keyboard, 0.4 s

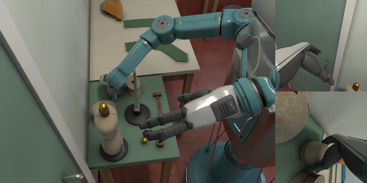R -149 926 783, 32 85 43, -88 9 47, 78, tips 16 0 124, 24 92 125, 7 94 125. L 39 409 271, -64 67 38, 65 21 73, 96, tips 15 12 123, 21 -106 124, 4 -106 125. Base. Camera 967, -3 78 62, 100 4 0

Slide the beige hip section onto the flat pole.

R> a10 r43 s3 k1 q11 l3 x15
